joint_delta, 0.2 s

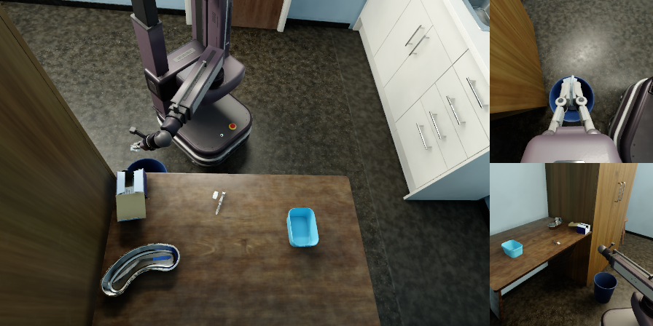R joints 68 12 11 -49 -82 -97, 113 -546 599, -64 -41 -65, -54 84 0, 2. Torso joints 226. Camera 857 -799 1818, -24 41 -88, 73 68 12

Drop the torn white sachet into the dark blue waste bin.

R497500500490499503503 T472
